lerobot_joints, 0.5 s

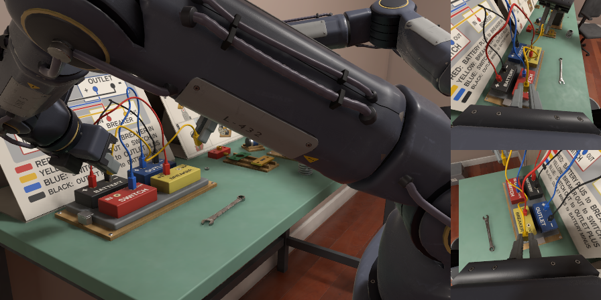R joints 31 58 58 79 -39 54 -55, 592 -91 114, 15 58 -80, 98 -20 4, 11. L joints 33 49 36 78 4 53 -91, 590 161 121, 17 -74 -64, -98 -22 -1, 11. Torso joints 525. Base. Camera 16 619 374, 56 -77 -30, -81 -58 0
{"right_j1.pos": 30.8, "right_j2.pos": 57.9, "right_j3.pos": 57.6, "right_j4.pos": 79.2, "right_j5.pos": -38.9, "right_j6.pos": 54.3, "right_j7.pos": -54.9, "right_grip.pos": 10, "left_j1.pos": 33.3, "left_j2.pos": 48.8, "left_j3.pos": 36.4, "left_j4.pos": 78.0, "left_j5.pos": 4.3, "left_j6.pos": 53.0, "left_j7.pos": -91.1, "left_grip.pos": 10, "t1.pos": 524.8, "forward.pos": 0.0, "left.pos": 0.0, "turn_left.pos": 0.0}

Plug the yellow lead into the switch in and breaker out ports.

{"right_j1.pos": 37.3, "right_j2.pos": 66.4, "right_j3.pos": 64.6, "right_j4.pos": 79.4, "right_j5.pos": -32.7, "right_j6.pos": 46.5, "right_j7.pos": -61.2, "right_grip.pos": 0, "left_j1.pos": 37.3, "left_j2.pos": 54.5, "left_j3.pos": 41.0, "left_j4.pos": 76.5, "left_j5.pos": 9.3, "left_j6.pos": 50.7, "left_j7.pos": -95.6, "left_grip.pos": 0, "t1.pos": 524.8, "forward.pos": 0.0, "left.pos": 0.1, "turn_left.pos": 0.0}
